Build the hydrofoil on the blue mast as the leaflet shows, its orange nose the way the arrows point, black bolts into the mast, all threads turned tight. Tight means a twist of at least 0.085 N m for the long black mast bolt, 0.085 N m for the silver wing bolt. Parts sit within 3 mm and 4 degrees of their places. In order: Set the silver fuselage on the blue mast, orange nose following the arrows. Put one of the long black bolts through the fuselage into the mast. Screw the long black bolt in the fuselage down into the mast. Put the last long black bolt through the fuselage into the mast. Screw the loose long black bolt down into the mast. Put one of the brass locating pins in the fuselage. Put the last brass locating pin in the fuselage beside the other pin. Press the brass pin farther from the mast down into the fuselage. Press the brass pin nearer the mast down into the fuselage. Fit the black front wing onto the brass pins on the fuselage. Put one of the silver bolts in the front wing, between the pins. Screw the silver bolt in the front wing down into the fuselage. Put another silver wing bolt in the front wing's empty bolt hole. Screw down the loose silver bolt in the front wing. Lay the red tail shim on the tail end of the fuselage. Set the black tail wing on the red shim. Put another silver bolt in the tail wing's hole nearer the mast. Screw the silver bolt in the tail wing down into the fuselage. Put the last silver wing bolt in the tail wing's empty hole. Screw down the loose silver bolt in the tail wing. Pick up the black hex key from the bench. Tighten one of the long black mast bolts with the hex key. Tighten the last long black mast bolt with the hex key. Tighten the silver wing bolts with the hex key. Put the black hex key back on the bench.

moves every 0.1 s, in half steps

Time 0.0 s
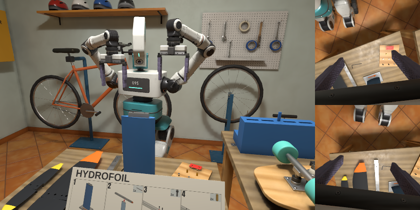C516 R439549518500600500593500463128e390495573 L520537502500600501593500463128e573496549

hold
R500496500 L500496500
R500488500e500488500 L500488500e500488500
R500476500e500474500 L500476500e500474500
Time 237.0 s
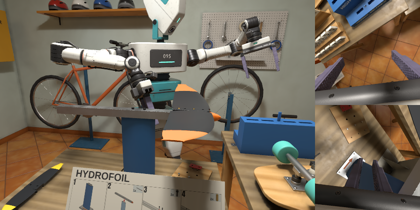C516 R499577433536587467534455418026e400504458 L636529499522594474419533548128e631495586

R537618496510526478500
R546616492512530478500
R555612488515538477500
R566606487517546476500e574574467
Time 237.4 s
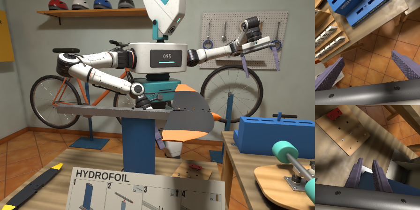C516 R508602432543584466506460409026e410517451 L636529499522594474419533548128e631495586

R577598484522554473500e582580473
R588586483526562472500
R595572481528566473500
R595558481526566474500
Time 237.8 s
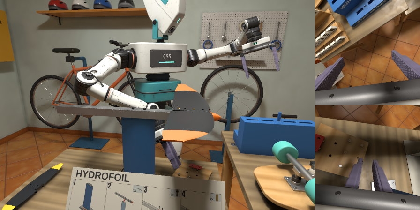C516 R526621429543582463460481410026e428535447 L636529499522594474419533548128e631495586

R583542484520556479500
R566526485517544484500e568544509
R544512490511528489500e544522506
R525504492506514493500
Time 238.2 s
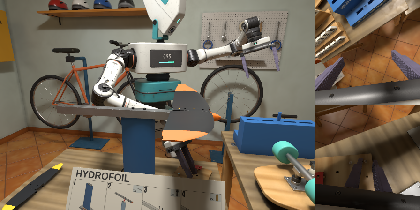C516 R540628426541582460431499427026e442546449 L636529499522594474419533548128e631495586

R511502497501506496500
hold
hold
hold
hold
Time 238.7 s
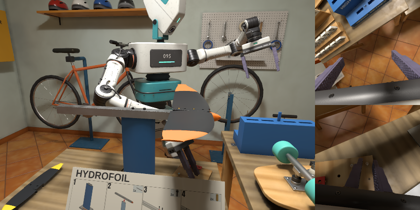C516 R541628426541582460429500429026e444547450 L636529499522594474419533548128e631495586

hold
R501500498
hold
hold
R502502499
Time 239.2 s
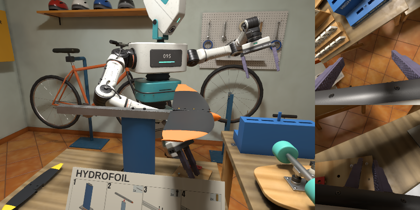C516 R541628426541582460429500429026e444546449 L636529499522594474419533548128e631495586

R506512493
R511524489
R512534487
R510540488499500502500
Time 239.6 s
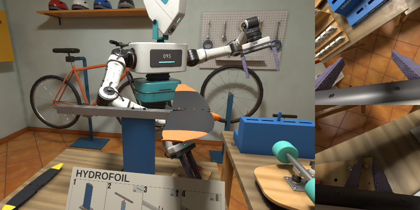C516 R544634423541582460429500429026e447549450 L636529499522594474419533548128e631495586

R505536495
R502528499
R500520500
R500512500
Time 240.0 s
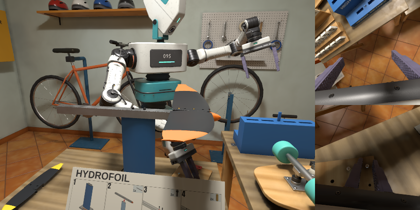C516 R544640423540582460430500429026e449552452 L636529499522594474419533548128e631495586

hold
R500500500
R500500500500500500474
hold
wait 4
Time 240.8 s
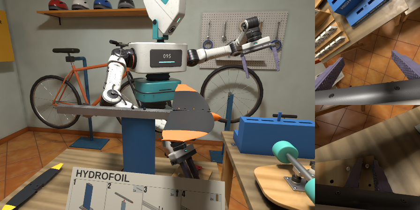C516 R544640423540582460429500429026e449552453 L636529499522594474419533548128e631495586

hold
hold
hold
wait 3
R500488500
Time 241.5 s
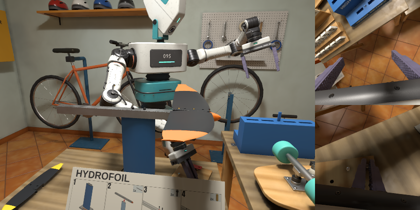C516 R544640423540582460429500429009e449552453 L636529499522594474419533548128e631495586

R500474500
R498460499e490476485
R494450500501500498500e482472483
R475440501502502492500e450470486
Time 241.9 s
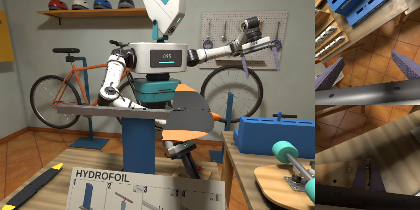C516 R544632423541582459429500429009e447548450 L636529499522594474419533548128e631495586

R448434502504502487500e415468493
R420438503507504481500e384466505
R403444504508504479500e370462518
R404436502506504485500e380452522
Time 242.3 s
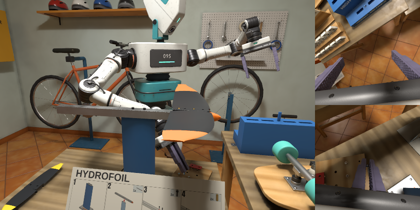C516 R528618423550578462428512431009e424540451 L636529499522594474419533548128e631495586

R417420500505506491500e400440522
R437402497502506499500
R454392493498504506500
R467386493497504510500
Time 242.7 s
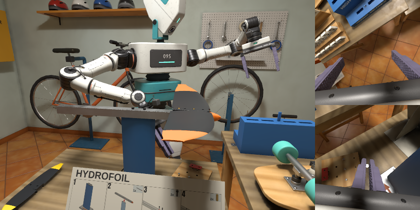C516 R513598423550577460426514434009e407527455 L636529499522594474419533548128e631495586

R475384491499504512500
R480382490498504514500e496448493
R484382489496504513500e505448489
R489380489497504512500e512448487
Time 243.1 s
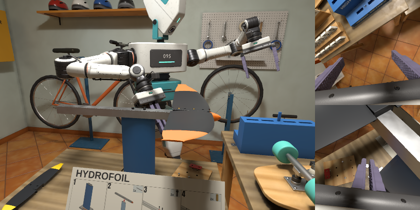C516 R508573421542580457423506437009e405516454 L636529499522594474419533548128e631495586

R493380490497504510500
R495380488498504508500
R500382484498506508500
R519394478498506506500
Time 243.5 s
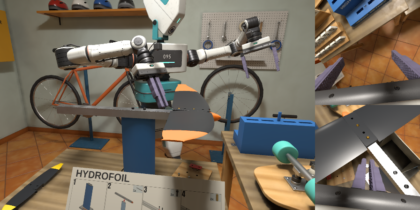C516 R507547418535582455421501439009e409507451 L636528499522594474419533548128e631496585

R539414473499508502500
R553452473500508500500
R556486478500506500500
R540504484498504499500
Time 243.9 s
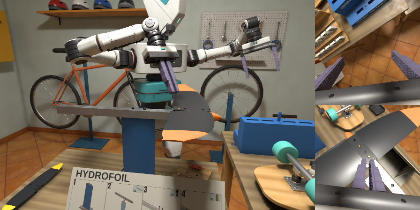C516 R517535413532583453418500443009e423501445 L636529499522594474419533548128e631496585

R523506492
R509504496
hold
hold
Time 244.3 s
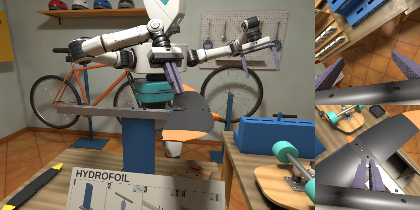C516 R520536412532582452417500444009e426501444 L636529499522594474419533548128e631496585

hold
R511504484
R519510468e520494495
R525518463e522500494
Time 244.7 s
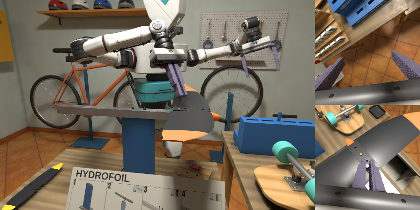C516 R523537408532582453417499444009e428501444 L636528499522594474419533548128e631495586

R522518467
R514518481
R504510493
R501506498
